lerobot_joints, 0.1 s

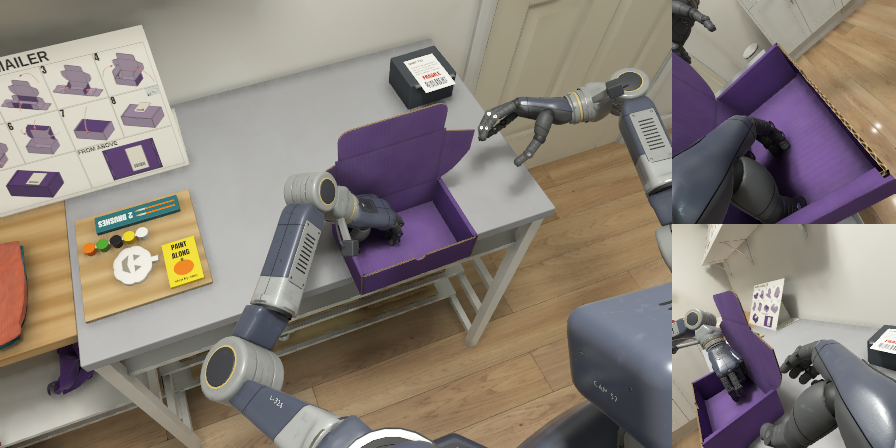R joints 44 67 -47 44 116 -92 -23, 573 -240 954, -33 77 -54, 83 52 22, 65, tips 15 7 124, 21 87 126, 4 88 125, -12 87 122, -26 84 111. L joints 23 64 -65 67 85 -77 -54, 537 30 817, 1 0 -100, -2 100 0, 58, tips 15 -11 125, 24 -83 125, 6 -83 125, -10 -41 66, -21 -40 59. Torso joints 477. Base. Camera 36 271 1715, 53 -17 -83, -34 -94 -2
{"right_j1.pos": 44.0, "right_j2.pos": 67.3, "right_j3.pos": -47.1, "right_j4.pos": 43.8, "right_j5.pos": 115.8, "right_j6.pos": -91.8, "right_j7.pos": -23.3, "right_grip.pos": 68, "right_thumb_x.pos": 15.1, "right_thumb_y.pos": 7.2, "right_thumb_z.pos": 124.3, "right_index_x.pos": 20.9, "right_index_y.pos": 86.9, "right_index_z.pos": 125.5, "right_middle_x.pos": 4.4, "right_middle_y.pos": 88.2, "right_middle_z.pos": 125.1, "right_ring_x.pos": -12.3, "right_ring_y.pos": 87.2, "right_ring_z.pos": 121.6, "right_little_x.pos": -26.4, "right_little_y.pos": 84.2, "right_little_z.pos": 110.5, "left_j1.pos": 22.7, "left_j2.pos": 64.2, "left_j3.pos": -65.2, "left_j4.pos": 67.3, "left_j5.pos": 85.5, "left_j6.pos": -77.5, "left_j7.pos": -54.1, "left_grip.pos": 60, "left_thumb_x.pos": 15.3, "left_thumb_y.pos": -10.6, "left_thumb_z.pos": 124.7, "left_index_x.pos": 24.0, "left_index_y.pos": -83.4, "left_index_z.pos": 125.2, "left_middle_x.pos": 6.3, "left_middle_y.pos": -83.2, "left_middle_z.pos": 125.2, "left_ring_x.pos": -10.0, "left_ring_y.pos": -40.6, "left_ring_z.pos": 66.2, "left_little_x.pos": -21.4, "left_little_y.pos": -39.5, "left_little_z.pos": 59.2, "t1.pos": 477.3, "forward.pos": 0.0, "left.pos": 0.0, "turn_left.pos": 0.0}

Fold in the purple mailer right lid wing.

{"right_j1.pos": 43.2, "right_j2.pos": 66.4, "right_j3.pos": -45.9, "right_j4.pos": 40.9, "right_j5.pos": 116.7, "right_j6.pos": -88.4, "right_j7.pos": -15.2, "right_grip.pos": 63, "right_thumb_x.pos": 15.1, "right_thumb_y.pos": 12.2, "right_thumb_z.pos": 124.3, "right_index_x.pos": 20.9, "right_index_y.pos": 86.2, "right_index_z.pos": 125.6, "right_middle_x.pos": 4.4, "right_middle_y.pos": 87.2, "right_middle_z.pos": 125.1, "right_ring_x.pos": -12.3, "right_ring_y.pos": 86.1, "right_ring_z.pos": 121.7, "right_little_x.pos": -27.1, "right_little_y.pos": 87.5, "right_little_z.pos": 109.2, "left_j1.pos": 22.9, "left_j2.pos": 63.0, "left_j3.pos": -65.6, "left_j4.pos": 66.4, "left_j5.pos": 85.1, "left_j6.pos": -76.9, "left_j7.pos": -55.1, "left_grip.pos": 61, "left_thumb_x.pos": 16.3, "left_thumb_y.pos": -10.6, "left_thumb_z.pos": 124.6, "left_index_x.pos": 24.3, "left_index_y.pos": -83.9, "left_index_z.pos": 125.2, "left_middle_x.pos": 6.2, "left_middle_y.pos": -84.3, "left_middle_z.pos": 127.0, "left_ring_x.pos": -10.1, "left_ring_y.pos": -40.2, "left_ring_z.pos": 65.6, "left_little_x.pos": -21.2, "left_little_y.pos": -39.5, "left_little_z.pos": 59.4, "t1.pos": 476.3, "forward.pos": 0.0, "left.pos": 0.1, "turn_left.pos": 0.0}
